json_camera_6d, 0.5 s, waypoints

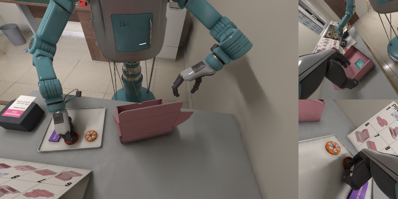R -345 158 616, -5 64 77, 25 75 -61, 0, tips 18 37 106, 19 52 107, 6 44 64. L 144 -33 550, -5 68 73, 98 -9 16, 52, tips 16 -14 124, 21 -81 126, 4 -80 125. Base. Camera 1333, 5 -63 -77
{"right": {"position": [-0.345, 0.158, 0.616], "rotation": [0.966, -0.166, 0.196, 0.253, 0.753, -0.607], "gripper": 0.000, "thumb": [0.018, 0.037, 0.106], "index": [0.019, 0.052, 0.107], "middle": [0.006, 0.044, 0.064]}, "left": {"position": [0.144, -0.033, 0.550], "rotation": [-0.173, -0.723, 0.669, 0.984, -0.091, 0.156], "gripper": 0.052, "thumb": [0.016, -0.014, 0.124], "index": [0.021, -0.081, 0.126], "middle": [0.004, -0.080, 0.125]}, "base": [0.000, 0.000, 0.000]}

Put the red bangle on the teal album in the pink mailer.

{"right": {"position": [-0.344, 0.142, 0.597], "rotation": [0.969, -0.157, 0.192, 0.243, 0.761, -0.601], "gripper": 0.000, "thumb": [0.018, 0.042, 0.103], "index": [0.020, 0.048, 0.105], "middle": [0.006, 0.045, 0.063]}, "left": {"position": [0.144, -0.032, 0.550], "rotation": [-0.173, -0.723, 0.669, 0.984, -0.091, 0.156], "gripper": 0.053, "thumb": [0.016, -0.014, 0.124], "index": [0.021, -0.081, 0.126], "middle": [0.004, -0.081, 0.125]}, "base": [0.000, 0.000, 0.000]}
